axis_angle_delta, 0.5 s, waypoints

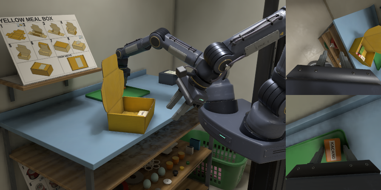R 413 -739 839, 7 -19 -98, -94 -34 0, 62. L 456 174 1016, 42 -38 -82, 0 -91 42, 40. Base. Camera 815 947 1346, -30 -90 -31, -95 31 1

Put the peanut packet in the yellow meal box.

right position: 0.0 0.0 0.0; rotation: -0.88 0.48 0.01 0.5; gripper: 5.4
left position: 0.0 0.0 0.0
base: 0.0 0.0 0.0
